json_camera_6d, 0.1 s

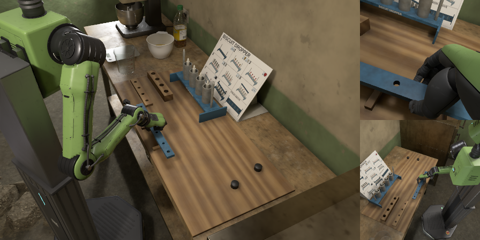R -118 35 1310, -14 50 85, 91 -27 31, 29, tips 15 26 124, 24 69 125, 7 70 125, -10 40 61. Base. Camera 969, 0 -75 -66
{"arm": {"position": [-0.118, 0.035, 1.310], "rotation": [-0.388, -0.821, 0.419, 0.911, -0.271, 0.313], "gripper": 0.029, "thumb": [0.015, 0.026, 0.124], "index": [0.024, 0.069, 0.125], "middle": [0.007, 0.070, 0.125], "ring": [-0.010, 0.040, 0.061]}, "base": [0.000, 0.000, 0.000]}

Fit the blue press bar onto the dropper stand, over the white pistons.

{"arm": {"position": [-0.098, -0.012, 1.309], "rotation": [-0.365, -0.828, 0.425, 0.921, -0.256, 0.293], "gripper": 0.014, "thumb": [0.017, 0.047, 0.117], "index": [0.023, 0.058, 0.122], "middle": [0.006, 0.059, 0.121], "ring": [-0.010, 0.041, 0.059]}, "base": [0.000, 0.000, 0.000]}
